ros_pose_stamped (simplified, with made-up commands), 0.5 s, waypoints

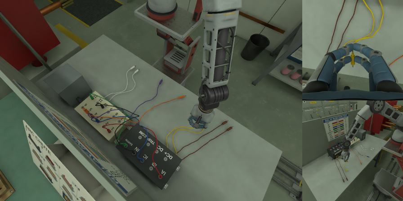R 526 528 110, 7 10 -99, 14 -99 -9, 0, tips 18 -3 145, 18 7 146, -18 10 145, -18 -10 145. Base. Camera 862 500 830, -36 -28 -89, -64 77 1
pose: {position: {x: 0.5261, y: 0.5275, z: 0.1099}, orientation: {x: -0.996, y: -0.070, z: -0.039, w: 0.048}}
gripper: {position: 0.0000}
thumb: {thumb_x: 0.0180, thumb_y: -0.0025, thumb_z: 0.1453}
index: {index_x: 0.0184, index_y: 0.0067, index_z: 0.1456}
middle: {middle_x: -0.0184, middle_y: 0.0103, middle_z: 0.1446}
ring: {ring_x: -0.0184, ring_y: -0.0102, ring_z: 0.1446}
base: {forward: 0.0000, left: 0.0000, turn_left: 0.000}

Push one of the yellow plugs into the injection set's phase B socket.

pose: {position: {x: 0.6022, y: 0.5090, z: 0.1814}, orientation: {x: -0.966, y: -0.111, z: -0.175, w: 0.155}}
thumb: {thumb_x: 0.0181, thumb_y: 0.0301, thumb_z: 0.1205}
index: {index_x: 0.0184, index_y: -0.0378, index_z: 0.1083}
middle: {middle_x: -0.0184, middle_y: -0.0325, middle_z: 0.1125}
ring: {ring_x: -0.0184, ring_y: 0.0323, ring_z: 0.1130}
